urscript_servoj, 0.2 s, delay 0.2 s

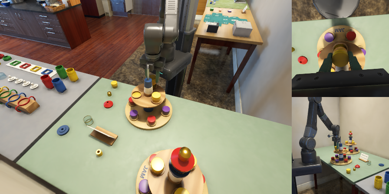R joints -36 24 114 0 42 16, 368 146 186, 0 0 -100, -34 94 0, 40. Torso joints 458. Base. Camera 800 498 626, -51 -48 -72, -66 75 -3
servoj([-0.6361, 0.4224, 1.9879, -0.0008, 0.7300, 0.2874])
rq_move(162)
set_torso([0.458])
set_base([0.000, 0.000, 0.0000])

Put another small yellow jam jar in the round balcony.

servoj([-0.6374, 0.4830, 2.0096, -0.0011, 0.6468, 0.2891])
rq_move(187)
